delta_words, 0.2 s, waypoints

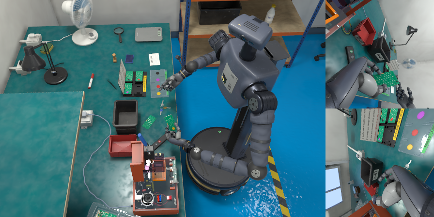R 0 1336 1133, -58 -4 -82, -53 78 33, 30, tips 15 16 124, 15 78 126, 6 43 74, -10 40 66, -21 40 59. L 45 1371 879, -16 -13 98, 89 -46 8, 19, tips 15 -24 124, 15 -70 125, 7 -45 63, -10 -43 55, -22 -42 51. Base. Camera 1542, 0 81 59, 100 0 0

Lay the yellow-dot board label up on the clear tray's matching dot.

R right 1 up 1 away 2 tipaway 0 open 1t500500500i500500500m500500499r500500501l500500500 L left 10 up 10 away 60 tipaway 14 ccw 5 tipright 10 close 15t501490498i501510498m500500501r500500500l501502501 B500500500
